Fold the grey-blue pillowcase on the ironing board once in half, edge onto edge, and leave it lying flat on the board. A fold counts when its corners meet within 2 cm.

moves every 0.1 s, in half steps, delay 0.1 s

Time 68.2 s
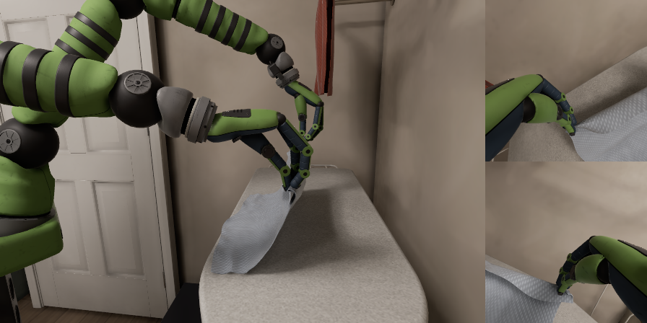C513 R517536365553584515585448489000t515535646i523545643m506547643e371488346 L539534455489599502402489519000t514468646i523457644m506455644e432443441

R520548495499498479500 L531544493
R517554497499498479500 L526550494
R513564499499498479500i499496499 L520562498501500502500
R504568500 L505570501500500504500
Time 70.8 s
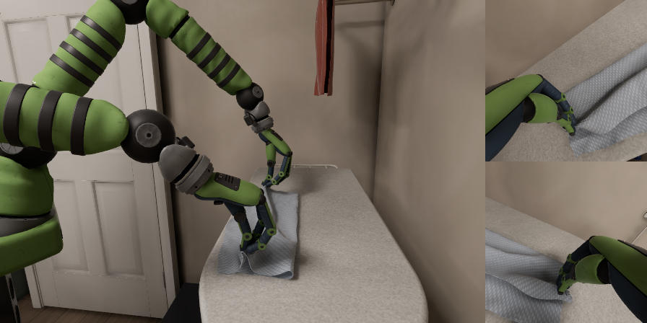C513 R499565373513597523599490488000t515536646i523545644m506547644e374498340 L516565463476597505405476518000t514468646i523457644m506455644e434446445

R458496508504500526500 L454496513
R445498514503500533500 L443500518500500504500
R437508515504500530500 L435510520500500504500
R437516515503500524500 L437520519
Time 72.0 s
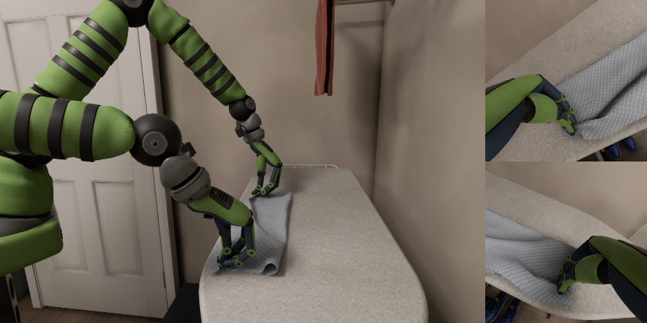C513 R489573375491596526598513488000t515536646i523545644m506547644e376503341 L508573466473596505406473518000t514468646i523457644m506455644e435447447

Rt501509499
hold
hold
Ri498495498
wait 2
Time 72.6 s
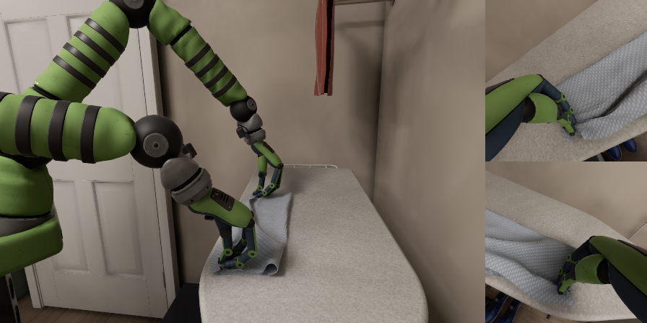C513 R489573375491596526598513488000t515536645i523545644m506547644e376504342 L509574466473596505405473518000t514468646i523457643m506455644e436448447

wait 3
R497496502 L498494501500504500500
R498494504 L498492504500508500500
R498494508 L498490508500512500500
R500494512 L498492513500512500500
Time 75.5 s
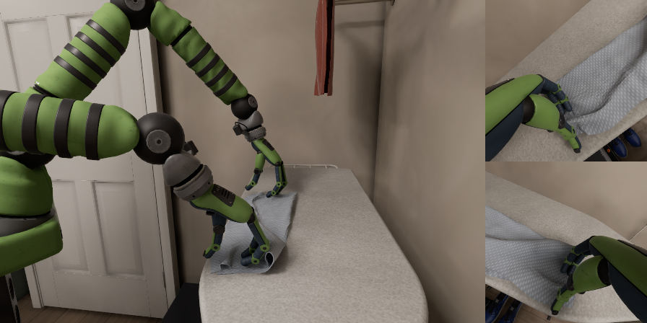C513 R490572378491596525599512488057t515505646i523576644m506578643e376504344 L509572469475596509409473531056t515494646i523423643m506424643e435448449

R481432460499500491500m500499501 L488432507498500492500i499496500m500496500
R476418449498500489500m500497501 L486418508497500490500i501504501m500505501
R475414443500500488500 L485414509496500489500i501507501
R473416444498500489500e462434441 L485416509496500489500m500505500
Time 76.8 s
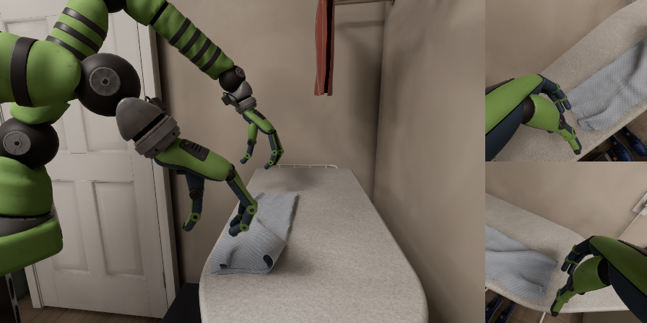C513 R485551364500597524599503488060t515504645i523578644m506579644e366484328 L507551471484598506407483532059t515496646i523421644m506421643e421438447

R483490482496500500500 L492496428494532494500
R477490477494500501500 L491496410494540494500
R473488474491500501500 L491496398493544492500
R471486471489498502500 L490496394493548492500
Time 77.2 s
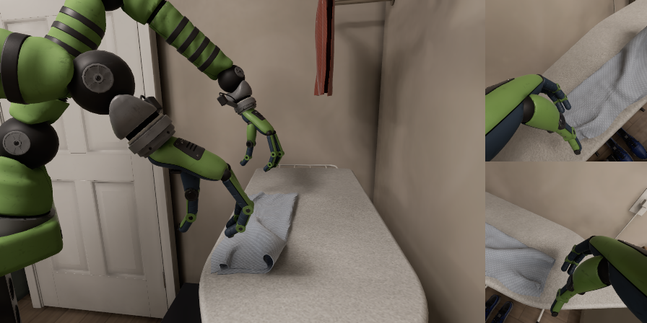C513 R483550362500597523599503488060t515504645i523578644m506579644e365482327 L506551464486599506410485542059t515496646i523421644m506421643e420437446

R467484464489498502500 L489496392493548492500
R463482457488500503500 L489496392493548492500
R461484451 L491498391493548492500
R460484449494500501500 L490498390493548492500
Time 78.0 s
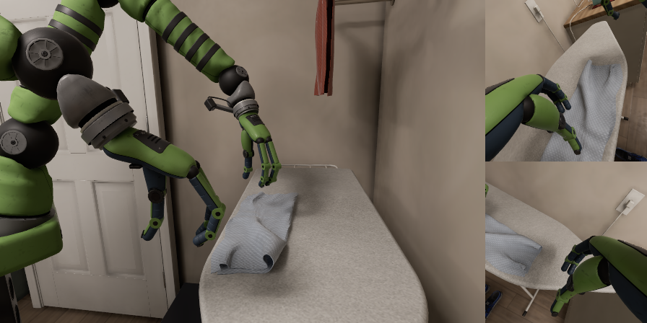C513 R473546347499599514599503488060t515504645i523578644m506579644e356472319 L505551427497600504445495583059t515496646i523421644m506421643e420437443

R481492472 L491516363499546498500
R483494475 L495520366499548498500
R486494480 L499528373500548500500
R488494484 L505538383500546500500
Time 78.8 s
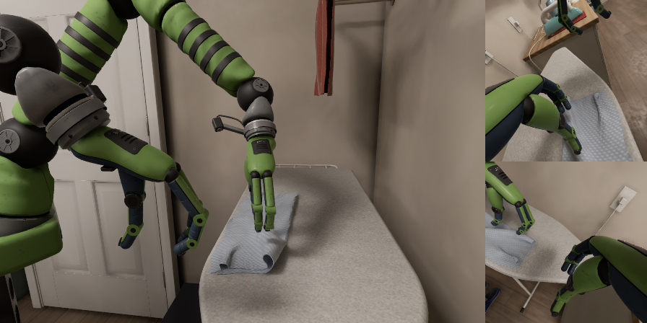C513 R469545340498599514599503488060t515504645i523578644m506579644e352469314 L506562389500600504489496599059t515496646i523421644m506421643e437446437

L539546491499484498500
L527538498500484500500
R496498500 L517530501500488500500
L510524501500492500500
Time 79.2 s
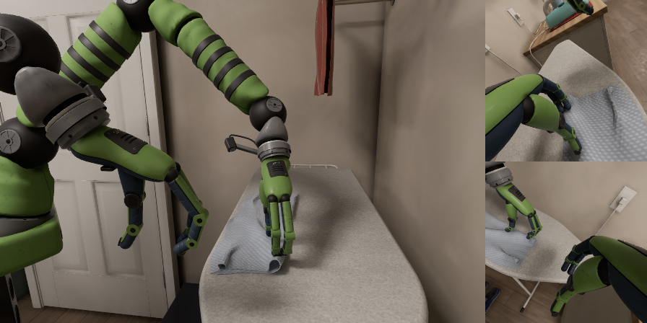C513 R469545340498599514599503488060t515504645i523578644m506579644e352469314 L512570385499600503484497599059t515496646i523421644m506421643e445453435

hold
hold
L498500501499498498500
hold
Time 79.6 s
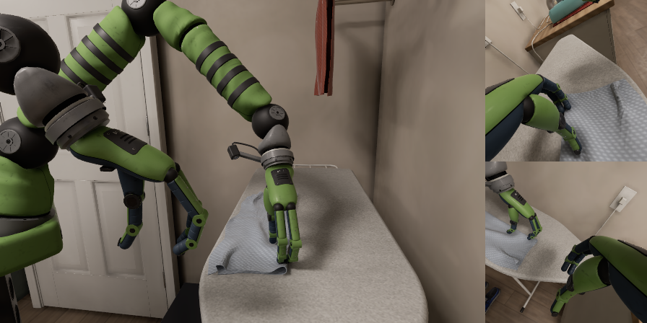C513 R469545340498599514599503488060t515504645i523578644m506579644e352469314 L514574385499600503481497598059t515496646i523421644m506421643e447454435

hold
hold
L497486499
L497472499
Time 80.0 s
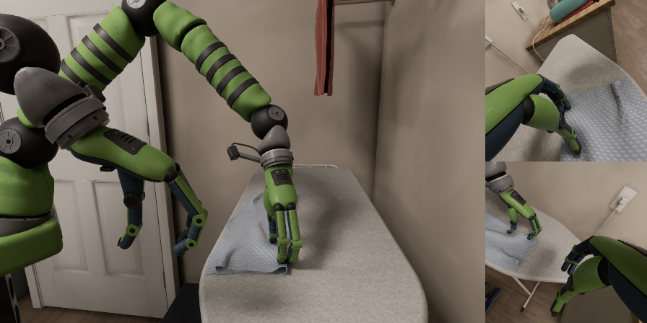C513 R469545340498599514599503488060t515504645i523578644m506579644e352469314 L514574385499600503480497598059t515496646i523421644m506421643e446454436

L498454501
L498438504
L499420517
L497404530
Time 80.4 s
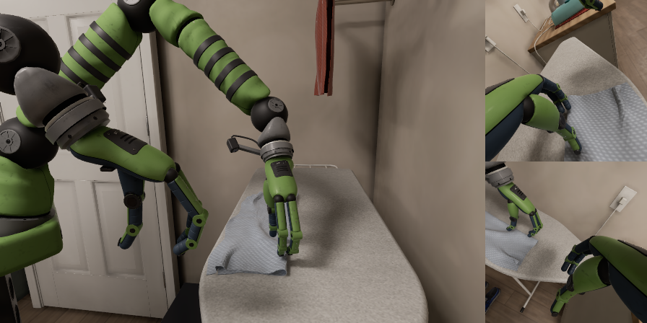C513 R469545340498599514599503488060t515504645i523578644m506579644e352469314 L514568385499600503480497598059t515496646i523421644m506421643e444452435

L496398549
L495400559
L495414559
L496430551
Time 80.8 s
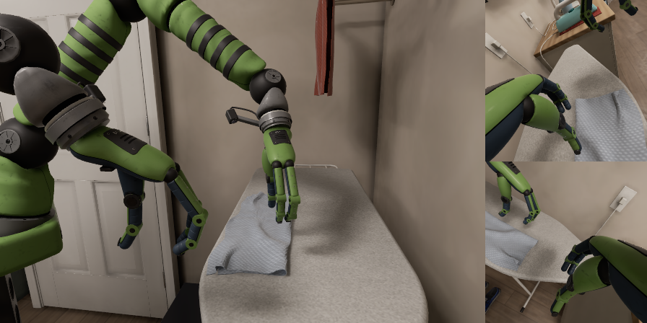C513 R469545340498599514599503488060t515504645i523578644m506579644e352469314 L514554391500600503480497598059t515496646i523421644m506421643e436446437

L494454534
hold
hold
hold
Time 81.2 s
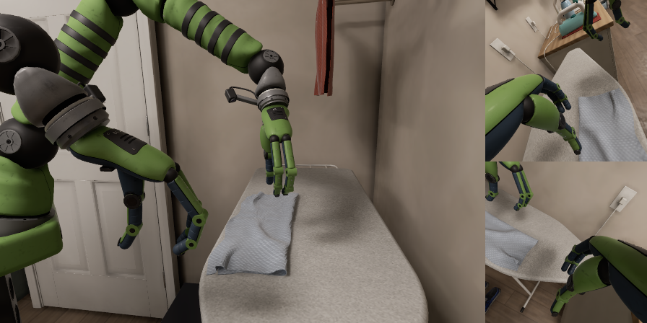C513 R469545340498599514599503488060t515504645i523578644m506579644e352469314 L514546397500600503480497598059t515496646i523421644m506421643e431442439

hold
R505506516500500496500
R514514531498500489500
R527528554499500482500
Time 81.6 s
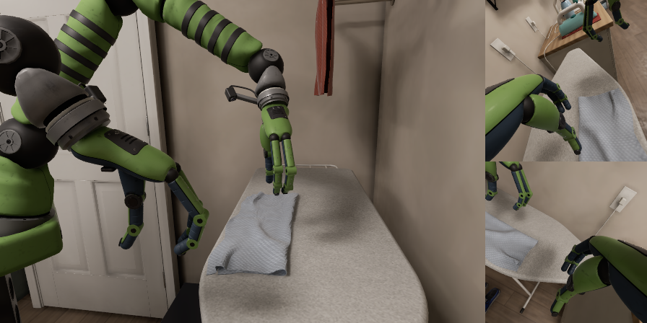C513 R469545340499599514599503488060t515504645i523578644m506579644e352469315 L514545398499600503480497598059t515496646i523421644m506421643e431442439

R536538567498500478500e525502550
R540548583496500474500e533502571
R541554592496500474500e536500595
R540560598497500476500e539502616
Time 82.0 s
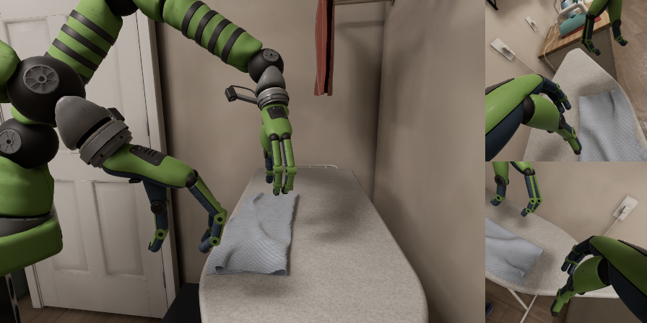C513 R476552351511599513599491488060t515504645i523578644m506579644e355469321 L514545398499600503480497598059t515496646i523421644m506421643e431442439

R538564599498500478500e540508630
R534564589499500482500e540516637
R533562578498500485500e535526640
R532552558497500488500e531534614
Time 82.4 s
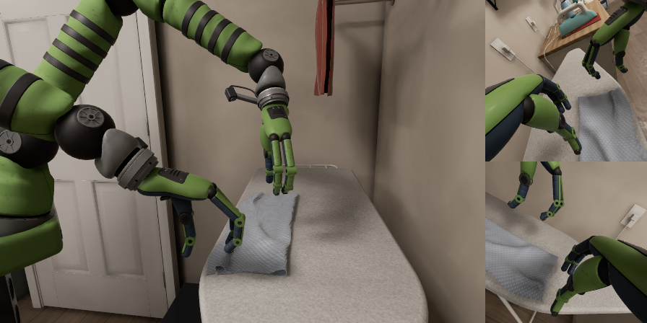C513 R483562366521597512597480488060t515504645i523578644m506579644e362470340 L514545398499600503480497598059t515496646i523421644m506421643e431442439

R529542541e527540577
R526530524e524538540
R520524514
R519514508
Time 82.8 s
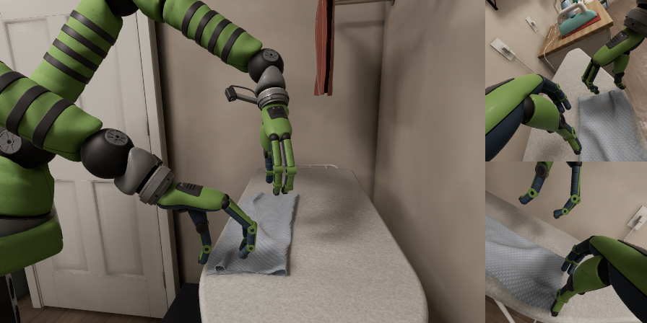C513 R488569372525596511596476489060t515504645i523578644m506579644e366475354 L514545398499600503480497598059t515496646i523421644m506421643e431442439

R518508503
R521502499
R522498498
R522498498
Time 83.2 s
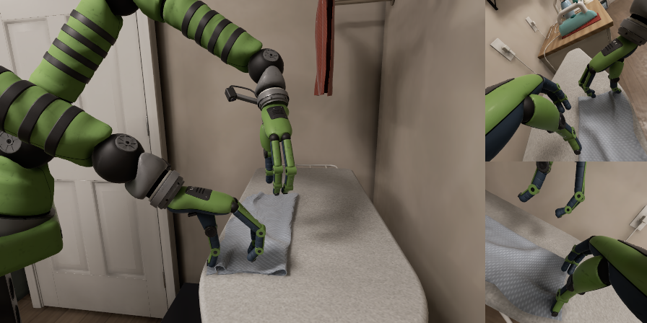C513 R492571373525596510596476489060t515504645i523578644m506579644e368480353 L514545398499600503480497598059t515496646i523421644m506421643e431442439

R522494498
R520496498
R518496499
hold
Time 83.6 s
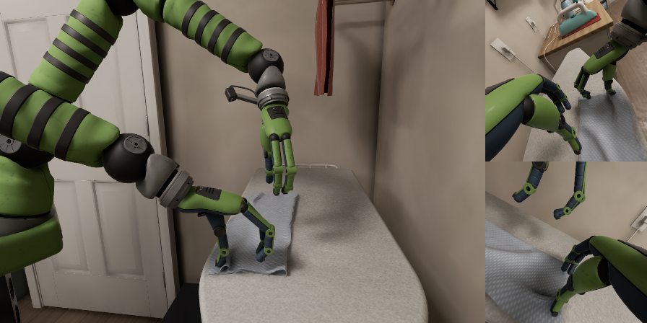C513 R496571373525596510596476489060t515504645i523578644m506579644e371485349 L514545398499600503480497598059t515496646i523421644m506421643e431442439

hold
hold
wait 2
R496488500
R494478501
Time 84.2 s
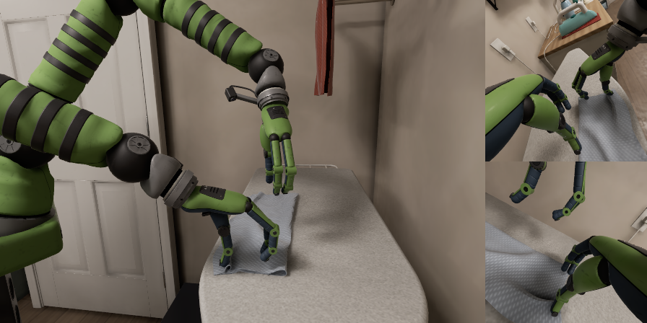C513 R497570373525596511596476489060t515504645i523578644m506579644e371487348 L514545398499600503480497598059t515496646i523421644m506421643e431442439

R490464499
R486454497
R476440484501500506500
R466430471502500511500
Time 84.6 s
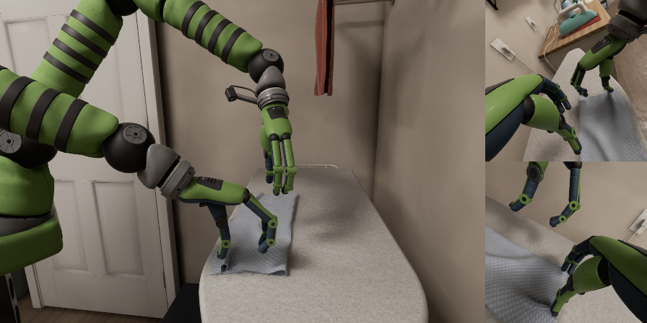C513 R496566372526596511596476489060t515504645i523578644m506579644e370484347 L514545398499600503480497598059t515496646i523421644m506421643e431442439

R455428452503498517500
R445430439504498519500
R440436431504498519500
R440442431503500517500
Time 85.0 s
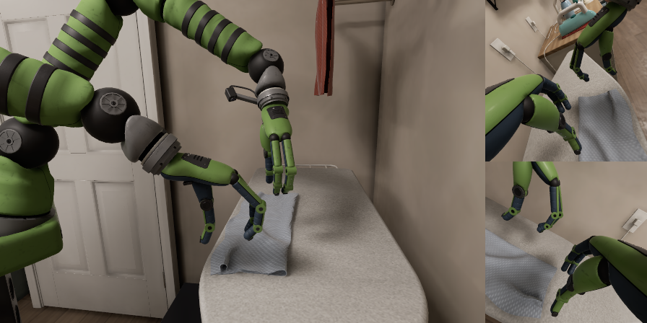C513 R489555365518598512598484488060t515504645i523578644m506579644e366478337 L514545398499600503480497598059t515496646i523421644m506421643e431442439

R444452438502500515500
R455462448503500512500
R470474465
R483486482
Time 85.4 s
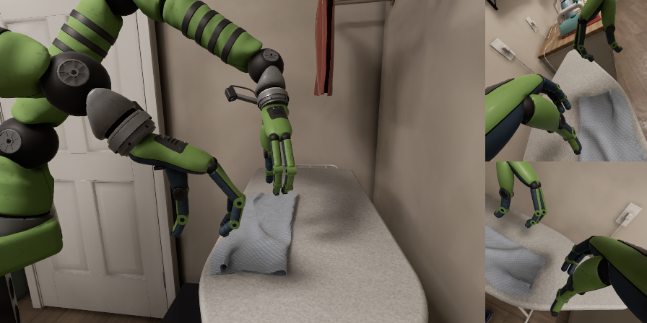C513 R481548355510599514599491488060t515504645i523578644m506579644e360472326 L514545398499600503480497598059t515496646i523421644m506421643e431442439

hold
hold
hold
hold
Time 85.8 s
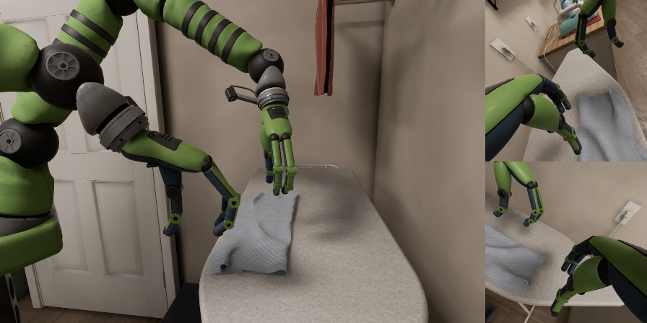C513 R480547354509599514599493488060t515504645i523578644m506579644e358472324 L514545398499600503480497598059t515496646i523421644m506421643e431442439

hold
hold
hold
hold
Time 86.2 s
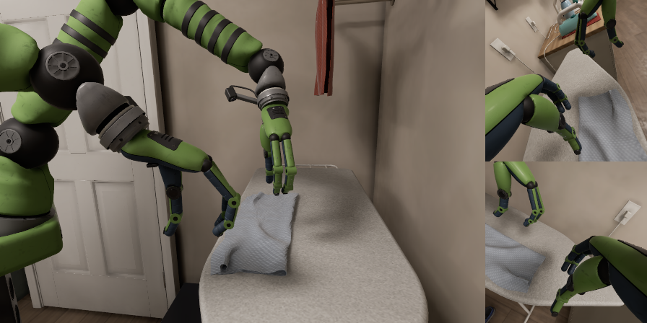C513 R480547354509599514599493488060t515504645i523578644m506579644e358472324 L514545398499600503480497598059t515496646i523421644m506421643e431442439

hold
hold
hold
hold
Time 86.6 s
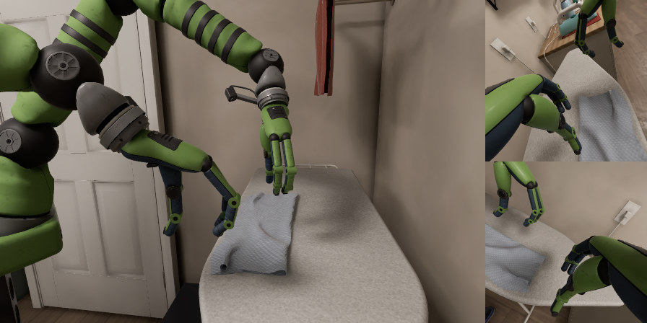C513 R480547354509599514599493488060t515504645i523578644m506579644e358472324 L514545398499600503480497598059t515496646i523421644m506421643e431442439

done
